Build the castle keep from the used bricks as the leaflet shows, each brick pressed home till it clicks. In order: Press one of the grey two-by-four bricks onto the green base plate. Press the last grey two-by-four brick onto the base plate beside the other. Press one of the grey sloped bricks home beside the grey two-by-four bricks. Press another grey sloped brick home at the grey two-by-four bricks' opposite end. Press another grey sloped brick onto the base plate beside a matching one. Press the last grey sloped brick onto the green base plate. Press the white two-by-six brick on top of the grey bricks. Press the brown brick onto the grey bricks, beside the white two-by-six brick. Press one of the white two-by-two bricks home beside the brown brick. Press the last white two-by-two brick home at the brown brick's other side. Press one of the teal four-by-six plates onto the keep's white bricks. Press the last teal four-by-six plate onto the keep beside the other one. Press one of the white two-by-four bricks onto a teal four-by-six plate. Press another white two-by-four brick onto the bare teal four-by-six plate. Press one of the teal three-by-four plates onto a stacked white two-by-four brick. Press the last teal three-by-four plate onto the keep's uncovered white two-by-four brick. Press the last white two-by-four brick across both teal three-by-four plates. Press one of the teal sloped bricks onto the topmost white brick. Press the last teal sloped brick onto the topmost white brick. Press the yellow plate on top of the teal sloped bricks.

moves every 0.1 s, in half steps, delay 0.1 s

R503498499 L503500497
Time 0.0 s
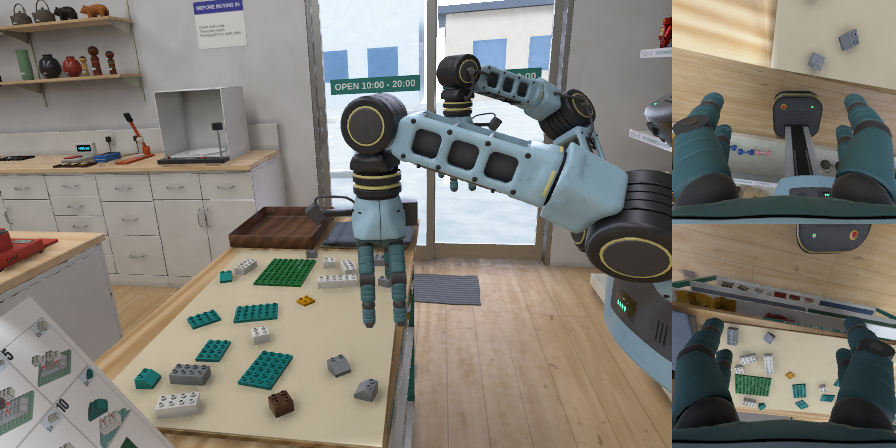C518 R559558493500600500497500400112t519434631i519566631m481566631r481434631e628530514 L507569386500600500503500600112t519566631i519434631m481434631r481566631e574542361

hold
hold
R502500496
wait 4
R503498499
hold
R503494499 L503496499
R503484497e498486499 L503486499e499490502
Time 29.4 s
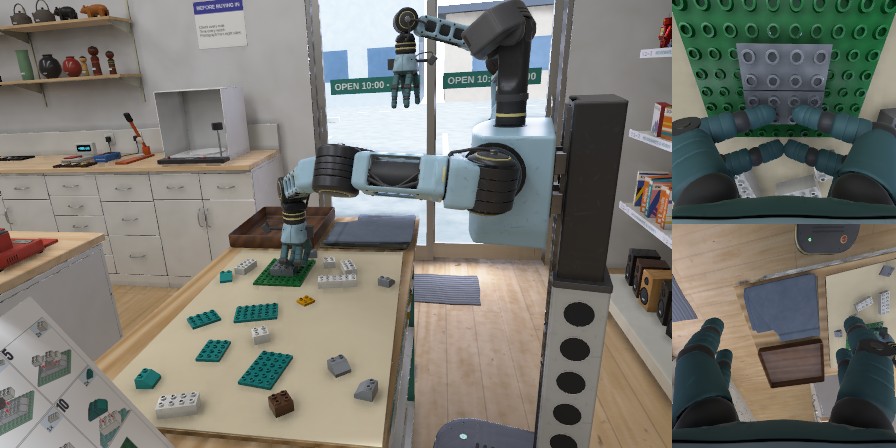C518 R549523598500600500460500408112t519434631i519566631m481566631r481434631e620495592 L464623531497600501522500598012t519514607i519485607m481493605r481507605e495545464

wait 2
L503530493
L503534493
hold
L503534493498500495500
hold
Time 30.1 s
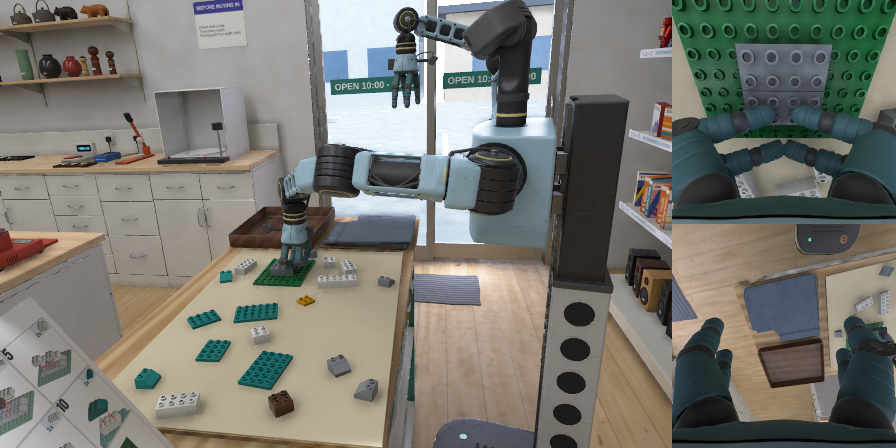C518 R549523598500600500460500408112t519434631i519566631m481566631r481434631e620495592 L464623531497600501522499598012t519514606i519485606m481493605r481507605e495545464

hold
L503514495
L503496495t500496500i500507499m500501500r500499500
L502492496t500499500i500502500
Lt500501499i500499499m500499500r500501500
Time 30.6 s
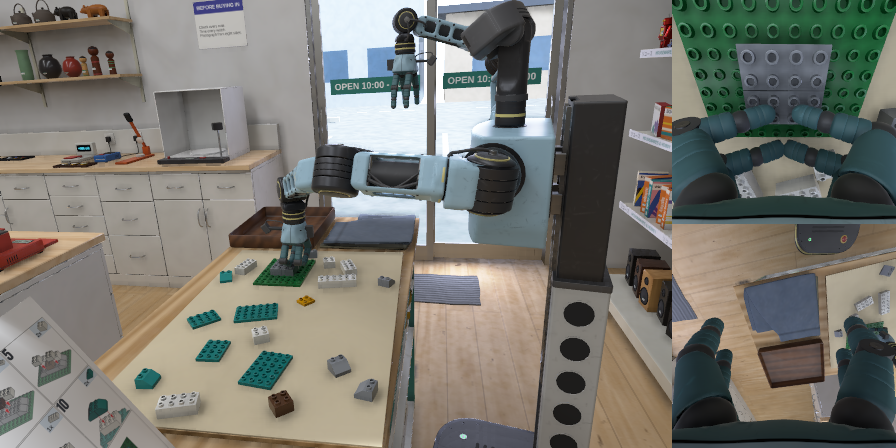C518 R548523598500600500460500408112t519434631i519566631m481566631r481434631e619496592 L464622531499600500522500598012t519514608i519485607m481493605r481507606e495545464

L503492497t500503499i500497499m500497500r500503500
L503490497t500504499i500495499m500496500r500504500
L503488497t500502500i500496500m500495500r500505500
L502488496t500501501i500499501m500491502r500508502
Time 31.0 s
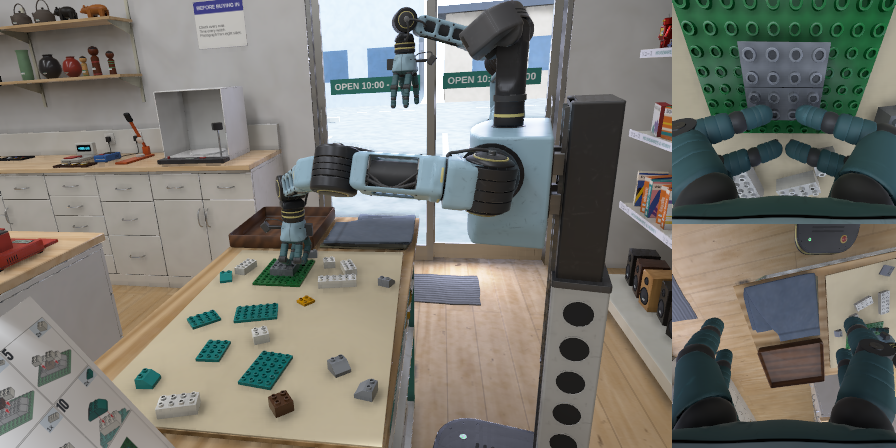C518 R549523598500600500460500408112t519434631i519566631m481566631r481434631e620496592 L465621531499600500522500598019t519517607i519482606m481490606r481510606e495544464

Lt500501502i500500502m500492503r500508503
Lt500502502i500500502
Lm500496502r500504502
Li500499501
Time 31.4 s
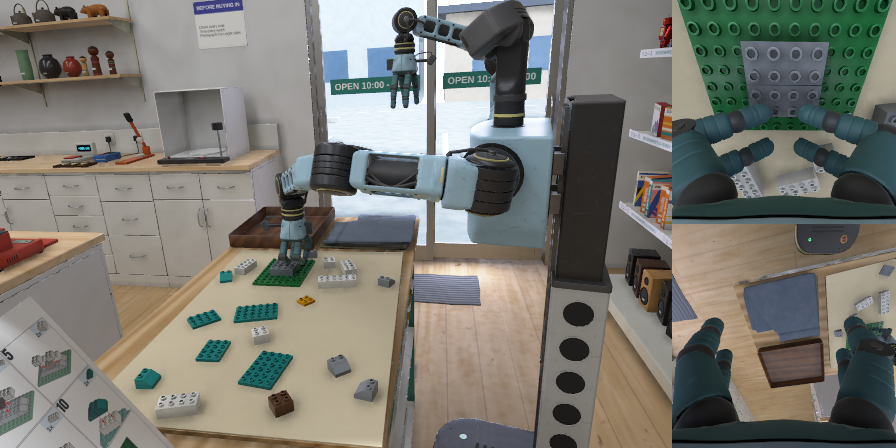C518 R549523598500600500460500408112t519434631i519566631m481566631r481434631e620496592 L465620531499600500522500598022t519519609i519481608m481482608r481518608e495543463

hold
L503498495t500495500i500504500m500505500r500496500
L507490479500496500500i500505500m500505500r500495500
L513484458500492500500
L521482426500486500500t500499499i500503499m500502499r500497499
